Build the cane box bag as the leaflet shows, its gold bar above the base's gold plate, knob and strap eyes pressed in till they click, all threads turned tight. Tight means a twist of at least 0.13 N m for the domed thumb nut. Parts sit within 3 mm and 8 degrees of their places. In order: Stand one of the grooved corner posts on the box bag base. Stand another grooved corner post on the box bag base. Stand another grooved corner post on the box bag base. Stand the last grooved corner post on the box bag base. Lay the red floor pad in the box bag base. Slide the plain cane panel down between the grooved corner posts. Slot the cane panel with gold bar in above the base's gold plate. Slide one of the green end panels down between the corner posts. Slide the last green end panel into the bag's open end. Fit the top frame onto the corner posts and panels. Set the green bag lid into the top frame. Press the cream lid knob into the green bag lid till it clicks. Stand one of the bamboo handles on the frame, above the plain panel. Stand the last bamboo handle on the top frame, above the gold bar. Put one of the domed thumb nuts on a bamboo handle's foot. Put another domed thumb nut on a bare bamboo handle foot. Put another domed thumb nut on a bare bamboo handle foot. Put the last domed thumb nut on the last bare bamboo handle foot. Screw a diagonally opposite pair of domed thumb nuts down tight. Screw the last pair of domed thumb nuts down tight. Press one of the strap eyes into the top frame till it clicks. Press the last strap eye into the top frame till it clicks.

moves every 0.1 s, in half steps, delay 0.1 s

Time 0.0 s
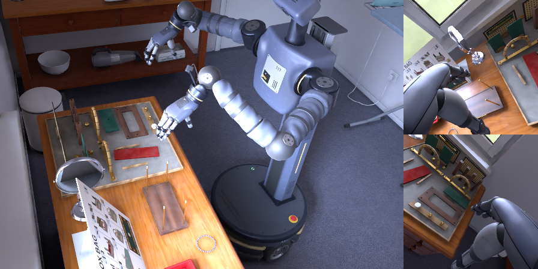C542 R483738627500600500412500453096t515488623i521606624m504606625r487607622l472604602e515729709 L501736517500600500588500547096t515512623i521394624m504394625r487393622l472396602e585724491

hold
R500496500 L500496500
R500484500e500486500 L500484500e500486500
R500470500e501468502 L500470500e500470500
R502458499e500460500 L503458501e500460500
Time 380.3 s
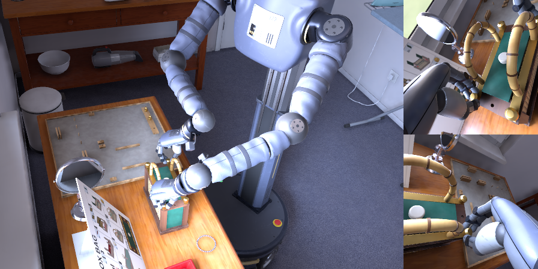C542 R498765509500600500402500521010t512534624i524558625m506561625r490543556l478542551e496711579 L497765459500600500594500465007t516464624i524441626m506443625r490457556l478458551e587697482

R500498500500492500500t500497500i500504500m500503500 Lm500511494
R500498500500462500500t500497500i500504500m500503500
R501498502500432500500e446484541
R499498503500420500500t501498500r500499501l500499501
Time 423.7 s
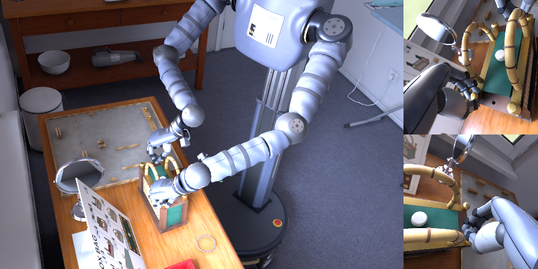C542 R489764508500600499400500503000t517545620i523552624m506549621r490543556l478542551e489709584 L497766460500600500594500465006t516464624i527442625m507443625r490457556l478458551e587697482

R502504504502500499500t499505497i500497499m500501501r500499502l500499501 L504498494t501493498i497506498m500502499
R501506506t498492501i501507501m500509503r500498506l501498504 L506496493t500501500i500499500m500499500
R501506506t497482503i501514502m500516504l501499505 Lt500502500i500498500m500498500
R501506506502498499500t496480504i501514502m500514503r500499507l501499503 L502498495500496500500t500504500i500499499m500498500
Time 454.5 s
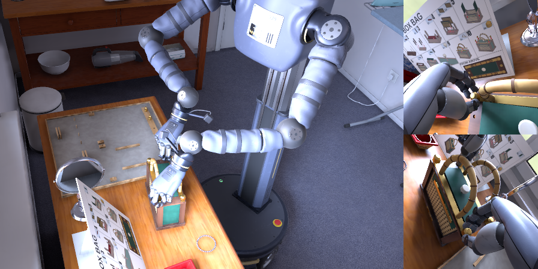C542 R499766514500600501443500418008t515535624i524558625m506558625r490543556l478542551e473701603 L494765464500600500573500568008t515464624i524439625m506442624r490457556l478458551e593711492

L501496502500562500500t501481492i497511496m500508496
L503498501500562500500t500479491i497513496m500509496
L501498502501562502500i498514495
L502496504501564502500t498480492i498516495m500509496
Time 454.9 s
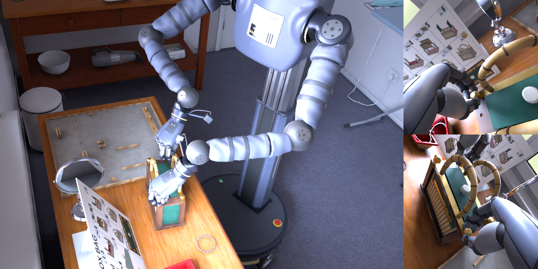C542 R499766514500600501443500418008t515535624i524557625m506558625r490543556l478542551e473701603 L495765464500600500596500528006t518462623i524437626m506444624r490457556l478458551e595706485

L502498504500564500500t498480492i498517494
Rt503526489i497488495m499491496 L498496505500550500500m500504498
L499498507502524499500t500479491i497520493m500500501
hold
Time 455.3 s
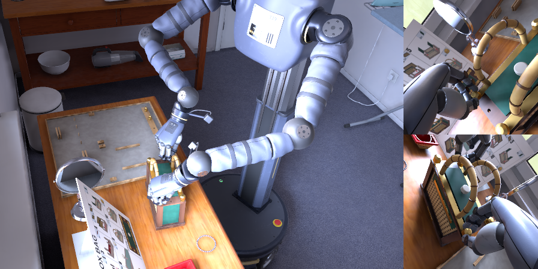C542 R499766514500600501443500418008t515535624i523557625m506558625r490543556l478542551e473701603 L494765463500600499600500494003t516461623i525437626m506450621r490457556l478458551e593702483

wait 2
Lt500484494i497515495
Lt500495499i499504499m500499500
Lt500501500i500499500
L501502506502494499500t500502500i500498500m500497500
L502502506502468499500t500503500i500497500m500496501e515522511
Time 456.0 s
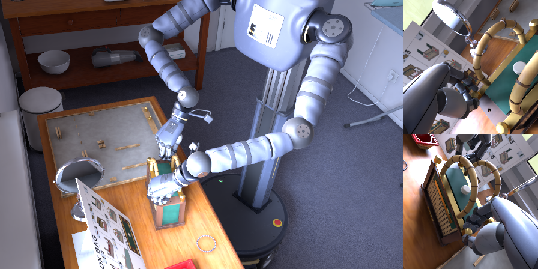C542 R499766514500600501443500418008t514535624i523558625m505558625r490543556l478542551e473701603 L494765463500600500600500494006t516463624i525435626m505451621r490457556l478458551e593702483

L502504506499438498500t500504500i500496500m500492502
Rt502523491i498489496m500492497 L502504506499422498500t500505500i499498499m501487504r500501502l500500503
Rt502522492 L502506504500416500500t499505500i499502499m501484505r500502506l501502505
Rt501518494i499491497m501494498 L499506503500414500500m501484505r500501504l501503506
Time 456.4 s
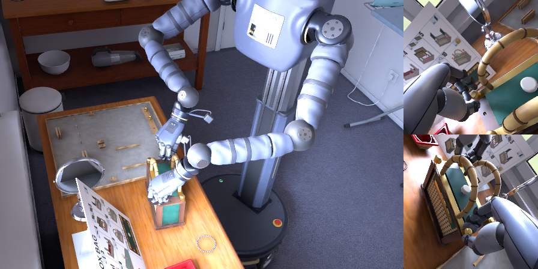C542 R499765514500600500443500418008t514535624i523558625m505558625r490543556l478542551e473701603 L495765464500600500592500539015t516468624i524432626m506444621r490458557l478458553e595709488

L499504503500418500500i500503500m501489503r500501506l500501503
Rt502519493i498490496m500493497 L500500500498446501500m500500501r500501505l500500502e476510525
Rt502522491i497489495m500492496 L502500499497478499500m500504500l500500502
Rt502524490i497487495m499491495 L505500496499494498500m500505499r500500502
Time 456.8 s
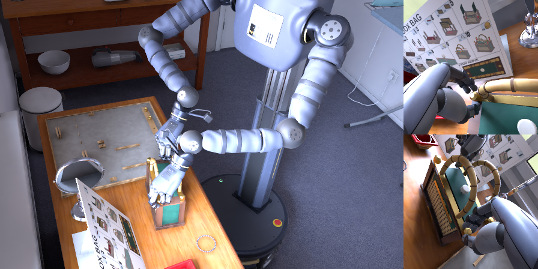C542 R499765514500600500443500418008t515535624i524558625m506558626r490543556l478542551e473701603 L494765465499600500565500576022t515471624i524435625m506432626r490460564l478460557e591712494

hold
Rt502525489m500490495 Ll501500501
Rt503525490 L498500501
L494500501500502500500l501501501
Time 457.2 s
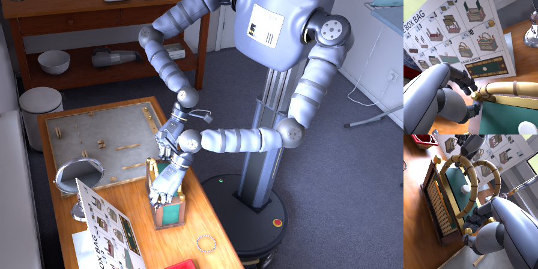C542 R499766514500600501443500418008t514535624i524558625m506558625r490543556l478542551e473701603 L495765464500600500564500577021t515471624i524435626m506435625r490460566l479460559e591712494

hold
hold
hold
hold
hold
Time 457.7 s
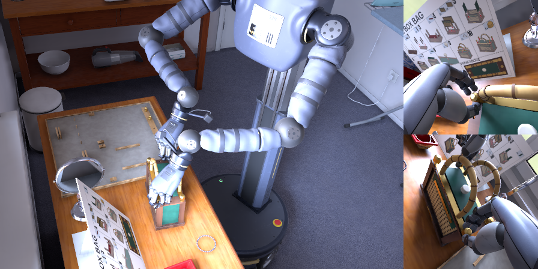C542 R499766514500600501443500418008t515535624i524558625m506558625r490543556l478542551e473701603 L494765464500600500565500576021t515471624i524435626m506435625r490460566l479461560e590711494

L500502500
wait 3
Lt500497500i500506500m500505500
hold
Lt500497501i500506500m500505500
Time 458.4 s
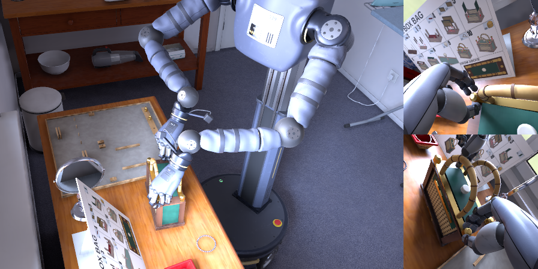C542 R499766514500600501443500418008t515535624i524558625m506558625r490543556l478542551e473701603 L494766464500600500565500576016t515469624i524438626m507438625r490460566l479461560e590711494

Lt500497501i499501500m500505500
L503500501t500496500m500505500
Lt500494500m500500499
Lt501490497i499508498m499505497r500500499l500500499
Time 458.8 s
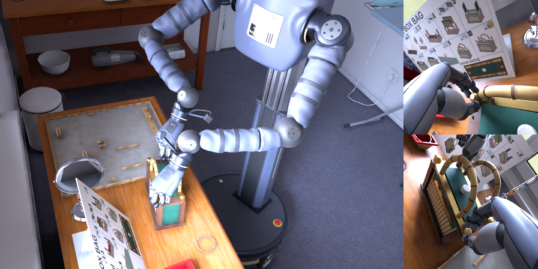C542 R499766514500600501443500418008t515535624i524558625m506558625r490543556l478542551e473701603 L494765464500600500565500576011t515466625i524439626m507441626r490460566l479461560e590712494

Lt502481492i498514495m499511494r500500497l500500497
Lt503476490i497517494m499514494l501500497
Lt503477490i497515494r500500497
Lt503476490i497515494r500500497l501499497
Lt503473488i497516494m499514493
Lr500500497l500500498
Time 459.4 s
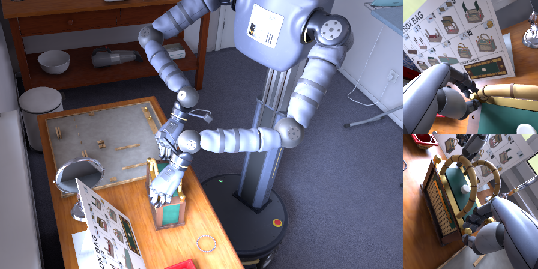C542 R499766514500600501443500418008t515535624i524558625m506558625r490543556l478542551e473701603 L494766464500600500565500576007t515464624i524441626m506442625r490460561l479461555e590712494

Lr500499497l500500498
Lt504473488i497517493l500500498
hold
Lr500499498l500499499
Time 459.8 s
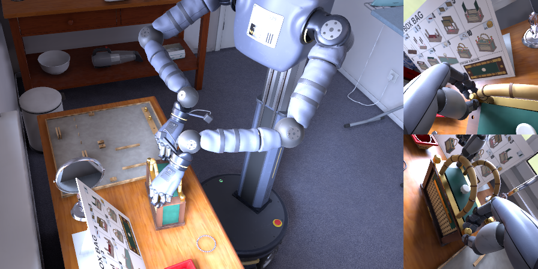C542 R499766514500600500443500418008t515535624i524558625m506558625r490543556l478542551e473701603 L494766464500600500565500576006t514464624i524442626m504443625r490459557l479460552e590712494

L502498499
hold
Lr499499499l500499499
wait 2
L502498499500526500500
L502498499500552500500
L502498499500562500500
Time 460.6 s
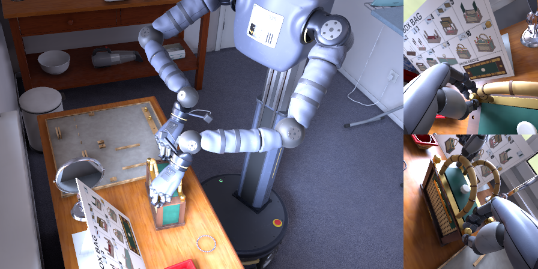C542 R499766514500600500443500418008t515535624i524558625m506558625r490543556l478542551e473701603 L494766464500600500574500567006t516464624i524442626m504444625r490458556l478459551e593710491

L500498500500562500500
L501498502500562500500t499473488r500499500
L501498502501564502500t497473488i496519492m501510495
L501498502503564501500
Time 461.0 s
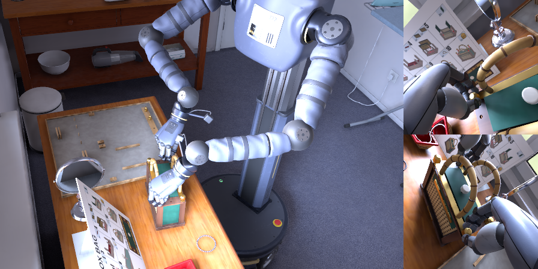C542 R499766514500600501443500418008t515535624i524558625m506558625r490543556l478542551e473701603 L494766464500600499596500527004t520463624i524440626m504446624r490457556l478459551e595705485

L499496503500558500500t493475488m502508495
L497496503500538500500
Lt489477489i496522491m501507496
L501496506
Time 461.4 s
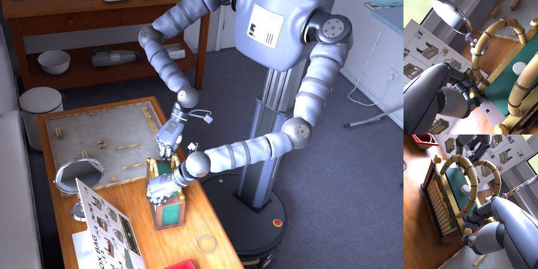C542 R499766514500600501443500418008t515535624i524558625m506558625r490543556l478542551e473701603 L494766463500600500600500493004t521462624i525438626m506447624r490457556l478459551e592702484

Li494521492m500505498
Rm499491496 Li493520492m500501500
Lt498487495i497511496m500499500
Lt501501500i502501500
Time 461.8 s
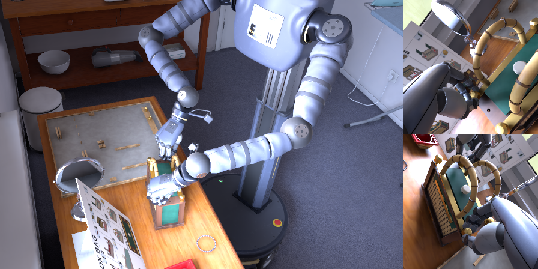C542 R499766514500600501443501418008t515535624i524557625m506558625r490543556l478542551e473701603 L494766463500600500600500493002t513461623i525438627m505451622r490457556l478459551e592702484

Lt505504501i502499500m500498500
Lt504504501i501498500m500497501
L501500506500484500500t503504500i500497499m500495501
L501500506500452500500t501507500i499495499m501488502r500501502l500501501
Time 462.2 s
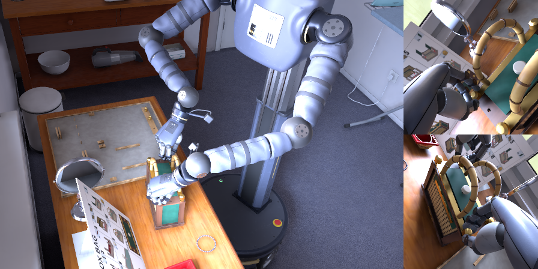C542 R499766514500600501443500418008t514535624i524557625m505558625r490543556l478542551e473701603 L494765463500600500600500494007t516465624i528436627m505450621r490457556l478459551e592702483

L500502504502430499500t499505500i498497499m501484503r500502504l501503503e520530517
L500502504500420500500i497500500m501483505r500501503l501502505
L498502505500416500500t499501501m501487504r500501506
L500498500498416501500i498502500m500497502l500500503
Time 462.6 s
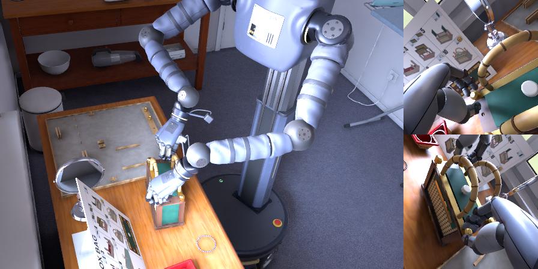C542 R499766514500600501443500418008t514535624i524557625m505558625r490543556l478542551e473701603 L494765464500600501590500544022t516470624i525433626m506433625r490459560l479461555e594709489

Rt502520493i498490496m501493498 L499498498498428501500m500503500r500501505
Rt502520492m501493497 L501500497497458499500m500505499r500500502l500500502
Rt502523491i498488495m500492496 Lr500500502
Rt502526490i497487495m500491496 L501500497l501500502
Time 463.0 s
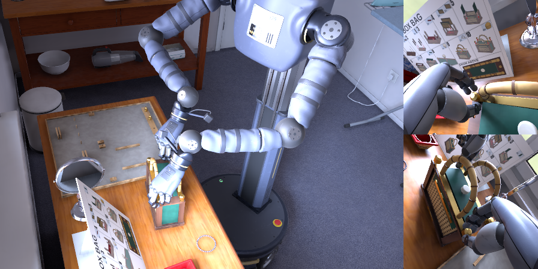C542 R499765514500600500443500418008t514535624i524558625m506558626r490543556l478542551e473701603 L494765464500600500565500576021t515471625i524435626m506434625r490460565l478461558e590712494

hold
hold
Rt502525489
hold
hold
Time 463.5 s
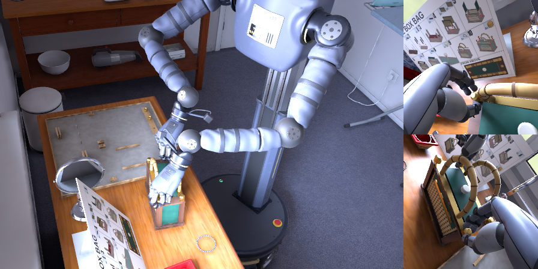C542 R499765514500600501443500418008t515535624i524558625m506558626r490543556l478542551e473701603 L494765464500600500565500576021t515471625i524435626m507435625r490460566l479461559e590712494

L497500499
L496500500501502502500
hold
hold
Lt500495499i500506499m500504500
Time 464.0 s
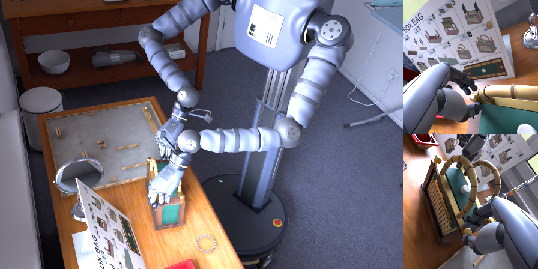C542 R499765514500600500443500418008t515535624i524558625m506558626r490543556l478542551e473701603 L493765464500600500565500576021t515471625i524435626m507435625r490460566l479461559e590712494

Lt500494499i500507499m500505500
Lt500495500i500506500m500505500
Lt500497500i500499500m500505500
Lt500502500i500499500m500505500
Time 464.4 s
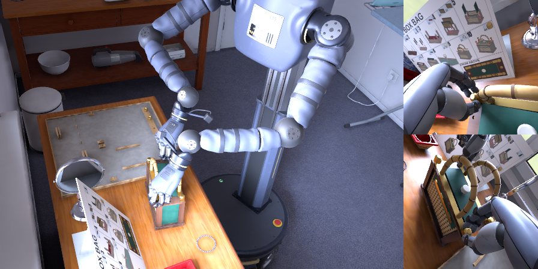C542 R499765514500600500443500418008t515535624i524558625m506558626r490543556l478542551e473701603 L493765464499600500565500576012t515467625i524439626m507441626r490460566l479461559e590712494

Lt500495499i499505499m500502499r500500499
Lt501487496i499509498m499505497r500500497l500499498
Lt501488496l501500497
Lt501487495i499508497m499506497r500500497l501500497
Lt501485495i498508497m500507497r500500497l501500498
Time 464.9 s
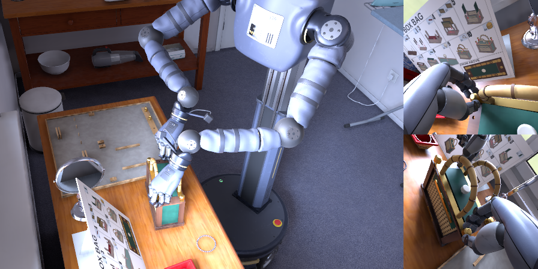C542 R499765514500600500443500418008t515535624i524558625m506558626r490543556l478542551e473701603 L493765464500600500565500576009t515465624i524441626m506442625r490460564l479461557e590712494

Lt501483495i498509497r500500497l500500498
Lt502483494m500508497r500500497l500500498
Li498509497r500500497l500500498
L500500500500504500500t502484494l500499498
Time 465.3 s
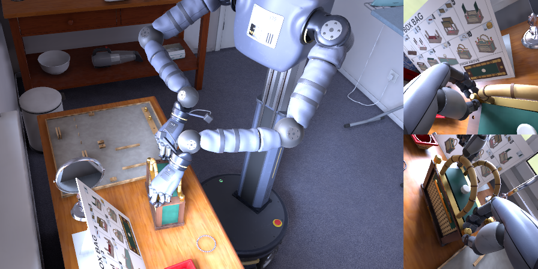C542 R499765514500600500443500418008t515535624i524558625m506558626r490543556l478542551e473701603 L493765464500600500565500576008t515465624i524441625m506442625r490460560l479461554e590712494

L500500500500526500500r500499497l500499498
L500500500502550499500
L500500500502562499500
L501500502500564500500t499484494m500506497r500499499l500499499
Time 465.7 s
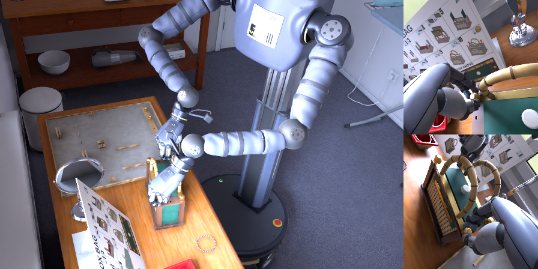C542 R499765514500600501443500418008t515535624i524558625m506558626r490543556l478542551e473701603 L493766464500600500585500552007t518465624i524441626m506443625r490459557l479460552e593709490

L501498502500562500500
L501498502500562500500t496483494i497512496r499499499l500499499
L499498503501564502500t495481493i497515495m500505497r499499499
L500498504503560501500t494479492i497516494m500506497r499498499
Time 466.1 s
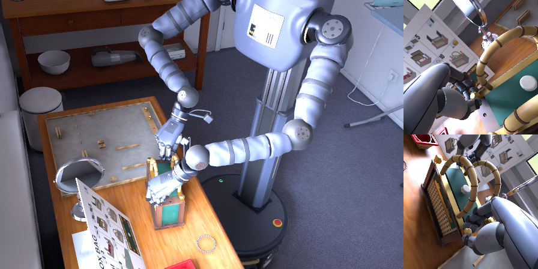C542 R499766514500600501443500418008t515535624i524558625m506558626r490543556l478542551e473701603 L493766464500600500600500508007t521463624i524439626m505444624r490458556l478458551e593704484

L500498504501536502500t493478491i497518493
L500498504500514500500t493479491
Lt492479491
hold
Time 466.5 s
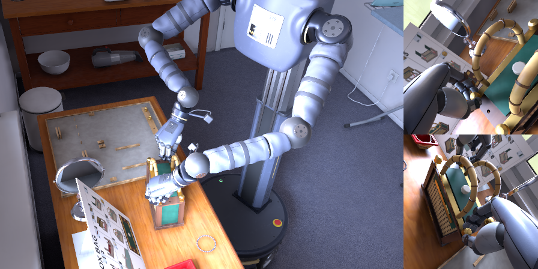C542 R499766514500600501443500418008t515535624i524558625m506558626r490543556l478542551e473701603 L493766463500600500600500492007t521463624i523439626m505445624r489457556l478458551e591702484

L501500502500500500500
Lt491479490
hold
Lt490479490
L500500500500500500500
hold
Lt500480492m500503498
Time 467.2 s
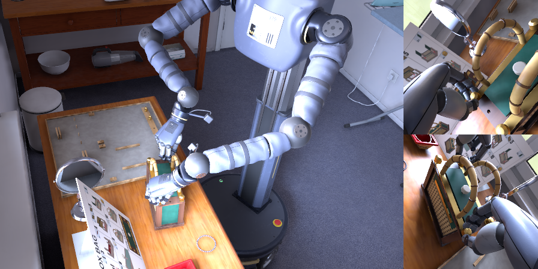C542 R499766514500600501443500418008t515535624i524558625m506558626r490543556l478542551e473701603 L493766463499600500600501492004t509462622i523439626m506446624r489457556l478458551e591703484

Lt511481494i498515495m500506497
Lt512485495i499509497
Rt504525490m499490495
Lt508488494i499504498m499511495
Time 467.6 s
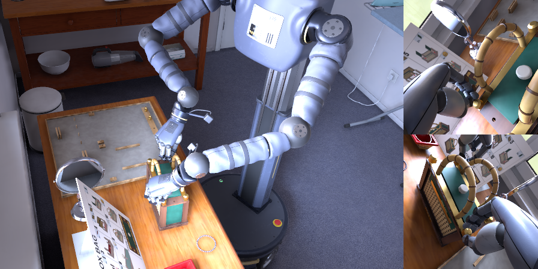C542 R499766514500600500443500418008t514535624i523557625m507558626r490543556l478542551e473701603 L493765463499600500600501492000t509452620i522452622m507443625r489457556l478458551e591702484

Rt504524491i498488495
Rt502512496i499494498m500495498 L503500503t507492495i500502499m499508496r500501501l500500501
Rt500499500i500501500m501500500 L504500505502502499500t506505501i501493502m499500499r500500503
Rt500499500i500502500m500502500 Lt505517504i502486503m500492501r500502508l501502505
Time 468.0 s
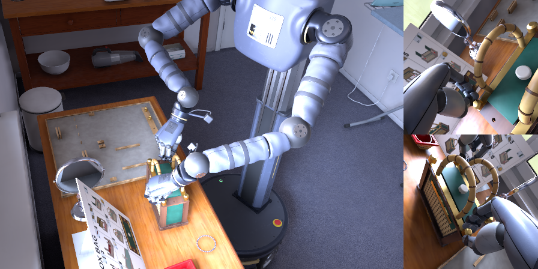C542 R499766514500600500443500418010t513533624i524557625m506558625r490543556l478542551e473701603 L493765464500600500600500491000t510453619i522452622m506443624r490457557l478458551e591702484

Rt500498500i500504500m500503500 Lt505521505i502484503m500490502r500502508l501502507
R500496500t500498499i500504500m500505500 L502496504t505520505l501502506
R500488500t501497499i500505500m500505500r500499502l500499502 L503490503t505516503m500497500r500501503l500501504
R500480500t502498499i500504500r500499504l500499503 L503482501499494498500t505511502
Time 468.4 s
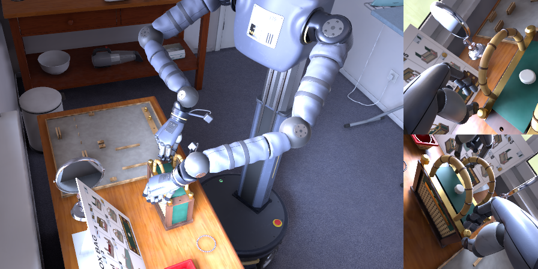C542 R499764513500600500443500418019t513528624i524562625m506563625r490542557l478541551e473701603 L493764464500600500600500491023t514473624i524436625m506434626r490459565l478461559e591702484

R498474501500502500500t502499500r500497505l501497504 L504474500500486500500t505506501
R490476502500504500500t501500501r500499506l501499505 L513474499500476500500t501500501m500501500
R481482502500506500500r500500504 L523480497500466500500t498495500
R474486500500506500500t500501500r500501503l500500503 L528488499500462500500t497493499
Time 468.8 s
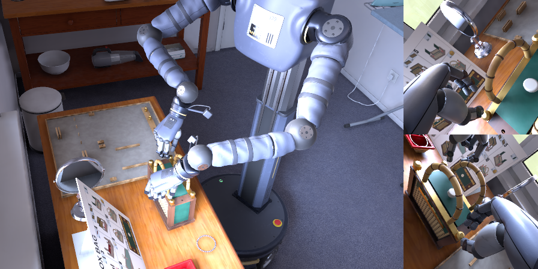C542 R496760514500600500441500419022t515528625i524564625m506565625r490541563l479539557e472699604 L496759464500600500600500508026t517476625i524436625m506434626r490460566l478461560e597703482

R470490500500506500500r500500502 L530492500500460500500
R469494498500506500500l500500502 L531494502500460500500
R468498496500506500500r500499501 L533496506500460500500t500499500
R468500492 L532500508500460500500
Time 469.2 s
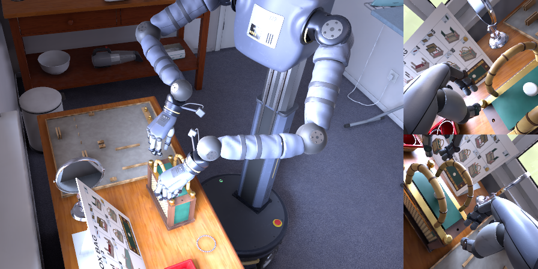C542 R490758513500600500438500422021t515529624i524564625m506565625r490540565l478539559e470697605 L503758464499600500593500537021t515472624i524436625m506435626r490460566l478461560e605707483

R469502489r500500501 L531502511499460498500
R471502488e495488493 L528504514501460497500
R473504488 L525506518502462499500
R479506487 L522508515500462500500
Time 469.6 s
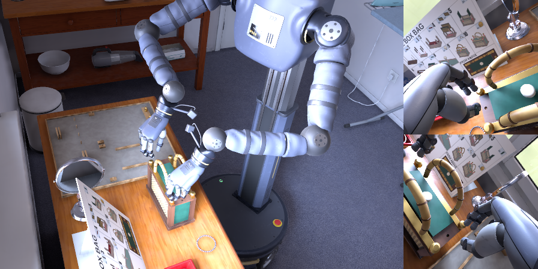C542 R483759511500600500437500422021t515529624i524564625m506565625r490540566l478539560e469695604 L509759467500600501578500563021t515471624i524436625m506435626r490460566l478461560e609712487

R487508490 L515508509500460500500
R493506494 L507504506500470500500
L503504503499488498500
hold
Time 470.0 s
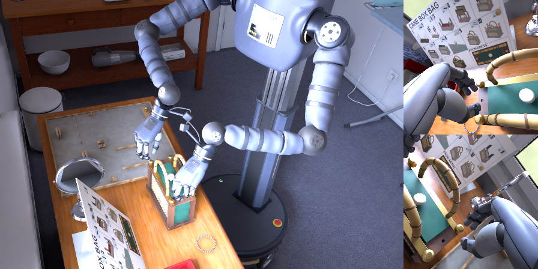C542 R481760509500600500437500422021t515529624i524564625m506565625r490540566l478539560e470696603 L511760469500600500563500578021t515471624i524436625m506435626r490460566l478461560e608716491

L500500500
hold
R501498497500490500500 L509498507500494500500
R503498492500474500500 L526498515500482500500
R506498489500464500500 L536500519500476500500e519512509
